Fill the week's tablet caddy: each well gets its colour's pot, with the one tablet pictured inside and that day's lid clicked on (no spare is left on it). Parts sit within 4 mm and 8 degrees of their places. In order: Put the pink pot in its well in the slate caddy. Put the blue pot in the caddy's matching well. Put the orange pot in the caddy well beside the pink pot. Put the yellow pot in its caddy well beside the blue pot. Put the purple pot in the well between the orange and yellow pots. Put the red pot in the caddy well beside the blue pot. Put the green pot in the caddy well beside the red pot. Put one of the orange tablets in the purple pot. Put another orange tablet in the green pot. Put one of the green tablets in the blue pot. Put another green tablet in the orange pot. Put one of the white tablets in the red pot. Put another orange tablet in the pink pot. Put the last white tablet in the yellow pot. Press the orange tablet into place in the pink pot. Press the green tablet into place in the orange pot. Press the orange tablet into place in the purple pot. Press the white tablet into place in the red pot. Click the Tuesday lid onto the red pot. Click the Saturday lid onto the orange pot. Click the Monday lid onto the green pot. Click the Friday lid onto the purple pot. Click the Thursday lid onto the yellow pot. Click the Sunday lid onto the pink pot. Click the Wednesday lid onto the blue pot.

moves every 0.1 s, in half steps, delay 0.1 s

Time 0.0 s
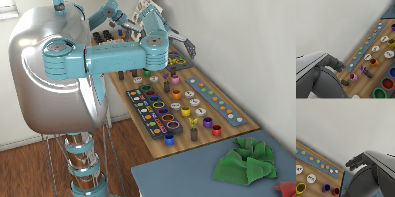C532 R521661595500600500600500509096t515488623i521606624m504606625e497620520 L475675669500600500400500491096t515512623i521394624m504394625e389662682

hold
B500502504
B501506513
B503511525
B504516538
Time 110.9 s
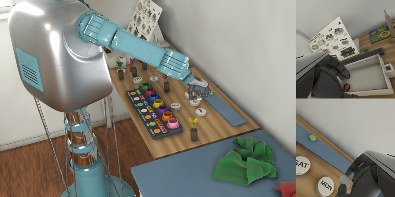C532 R539722609501600500598499520010t518529607i518564608m507543569e512641538 L416683759500600500433500426047t515484625i521422626m504422626e335654714

R393500541501492503500
R394504539499492502500
R394506539500490500500e496542541
R394514539500490500500e492548548
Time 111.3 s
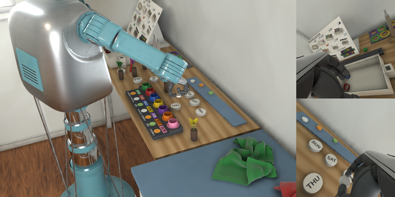C532 R516723617500600500597500526010t518529607i518564608m507543569e511649544 L416683759500600500433500426047t515484625i521422626m504422626e335654714

R400520536500492500500e487554551
R420530528499494502500e482550544
R445534521499494502500e481538531
R472522510e489520517
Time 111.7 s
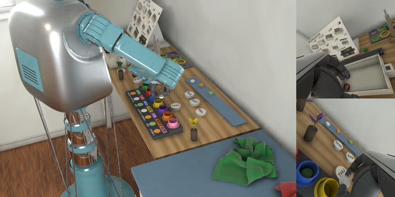C532 R499728623500600500595500531010t518529607i518564608m507543569e508659553 L416683759500600500433500426047t515484625i521422626m504422626e335654714

R491508503
hold
hold
R500508500
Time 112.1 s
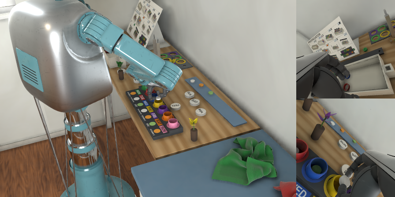C532 R497729624500600500595500531010t518529607i518564608m507543569e507660554 L416683759500600500433500426047t515484625i521422626m504422626e335654714

R500514500
R500514500
R500510500
R500506500t500501500i500499500
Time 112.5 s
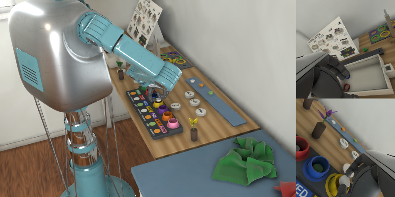C532 R497732624500600500595500531010t518529607i518564608m507543569e507661554 L416683759500600500433500426047t515484625i521422626m504422626e335654714

Rt500499500i500501500
R500502500t500498500i500502500
Rt500497500i500502500
Rt500497500i500503500
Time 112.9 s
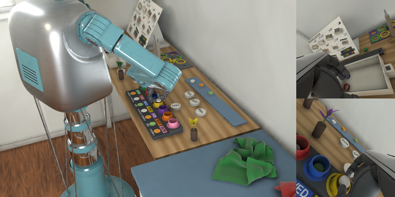C532 R497732624500600500595500531012t517527607i518565608m507543569e506661554 L416683759500600500433500426047t515484625i521422626m504422626e335654714

R500496500t499497500i499504500
R501474498500496500500
R503448495501492498500t500499500m500500502
R510426485501486498500m500500504
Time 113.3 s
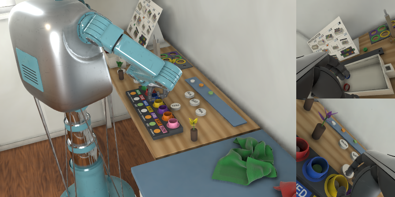C532 R498727623500600500594500534017t517524607i517569608m507543569e508659553 L416683759500600500433500426047t515484625i521422626m504422626e335654714

R521416473500482500500m500500504e527434450
R532420454499478502500m500500503e522414428
R542430439499476502500
R550446427500476500500m500500501
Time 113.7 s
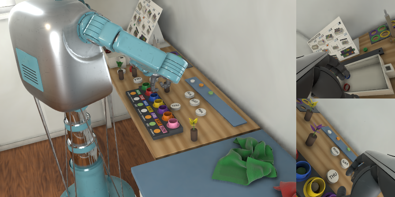C532 R504710614500600500587500548017t517524607i517569608m507543573e512642538 L416683759500600500433500426047t515484625i521422626m504422626e335654714

R554458421500476500500
R556470417500476500500
R556478417500476500500
R548488429502480501500
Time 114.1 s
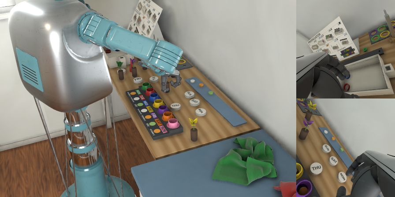C532 R516703597500600500577500563017t517524607i517569608m507543574e503620517 L416683759500600500433500426047t515484625i521422626m504422626e335654714

R537492445502486501500m500500501
R521496469500492500500
hold
hold
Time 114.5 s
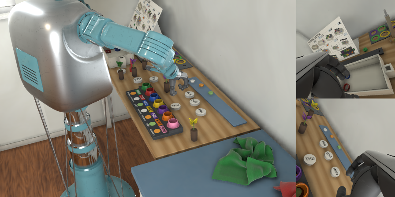C532 R521702589500600500573500569017t517524607i517569608m507543574e498613512 L416683759500600500433500426047t515484625i521422626m504422626e335654714

hold
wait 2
R499502502
hold
R498502499
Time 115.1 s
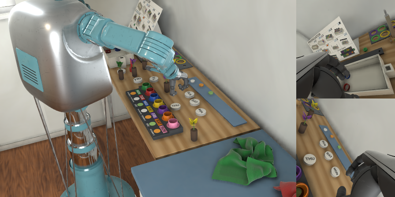C532 R521702590500600500573500569017t517524607i517569608m507543574e498613512 L416683759500600500433500426047t515484625i521422626m504422626e335654714

hold
hold
Ri500501500
Rt513507503i500508503m499500506
Rt536525500i500534508m498511531
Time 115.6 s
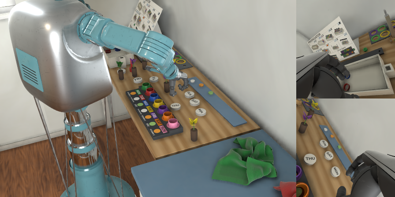C532 R520702589500600500573500569017t519525607i517571609m506543576e498613512 L416683759500600500433500426047t515484625i521422626m504422626e335654714

Rt547544489i502559498m497553550
Rt537557474i508561487m498597530
Rt508559466i508538484m500599497
Rt491542473i508517488
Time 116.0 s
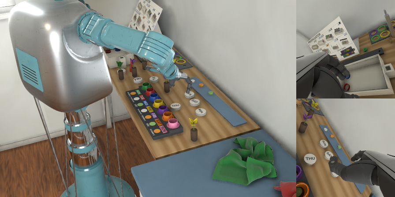C532 R520702589500600500573500569037t570581588i522637603m503629620e498613512 L416683759500600500433500426047t515484625i521422626m504422626e335654714

Rt488523484i504504496m501514491
Rt493505498i499491509m500493505
Rt497486509i492462525m499455520
Rt490470515i490430528m500413500
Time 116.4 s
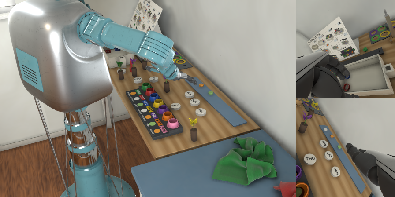C532 R520702589500600500573500569017t557600577i523630610m504635617e498613512 L416683759500600500433500426047t515484625i521422626m504422626e335654714

Rt478457510i494421515m502408464
Rt469455498i499445503m502440454
Rt475468495i501475497m502480466
Rt485484494i500495499
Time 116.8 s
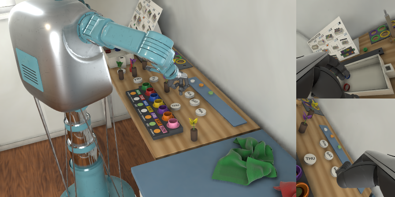C532 R520702589500600500573500569000t530552584i517554626m506544582e498613512 L416683759500600500433500426047t515484625i521422626m504422626e335654714

Rt494495497i500496499m500499494
R499500497t498498498i500496499m500500495
R487504484t498498499
R472512466t498498499i501497499
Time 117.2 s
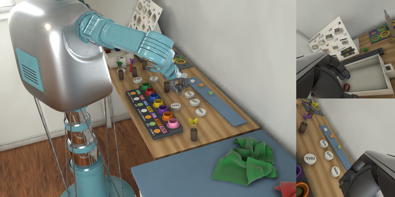C532 R519703588500600500573500569000t523545581i517550625m506543575e497612511 L416683759500600500433500426047t515484625i521422626m504422626e335654714

R468528459500502500500
R469548460500504500500
R477572470500504500500
R485586480500504500500
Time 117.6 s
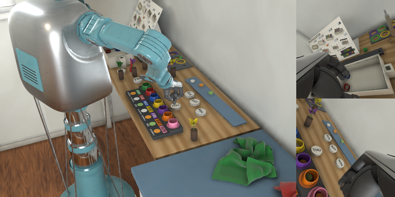C532 R513712580500600500574500567000t521544581i518548625m506544575e497614511 L416683759500600500433500426047t515484625i521422626m504422626e335654714

R492578490
R496564495500502500500
R498558499
R500554500
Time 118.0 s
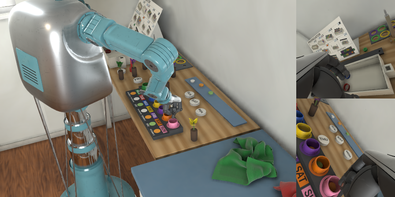C532 R512728579500600500575500566000t521544581i518548625m506544575e502624516 L416683759500600500433500426047t515484625i521422626m504422626e335654714

R500542500
R499528502
R495514504
R492504504i500499500
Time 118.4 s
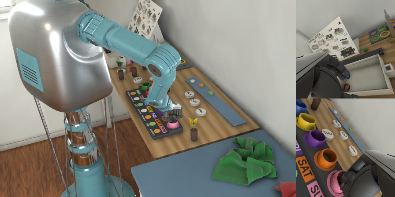C532 R512734579500600500575499566000t521544581i518546624m506544575e503629519 L416683759500600500433500426047t515484625i521422626m504422626e335654714

R495494504i500499500
R499482502
R500464500i499502500
R498450503
